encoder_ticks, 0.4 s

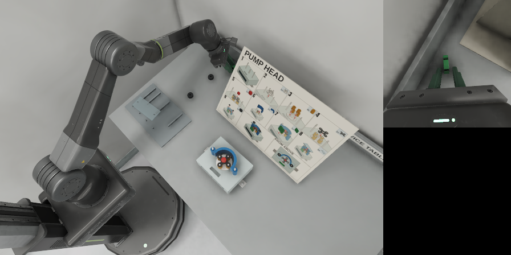R joints -9 70 47 -30 55 81, 819 -33 36, 25 -38 -89, -83 -55 0, 27. Torso joints 487. Camera 347 -483 941, 16 37 -91, 72 -68 -15
1949,2841,2581,1706,2677,2969,27,487

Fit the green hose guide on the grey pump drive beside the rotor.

1948,2841,2581,1707,2677,2969,0,487
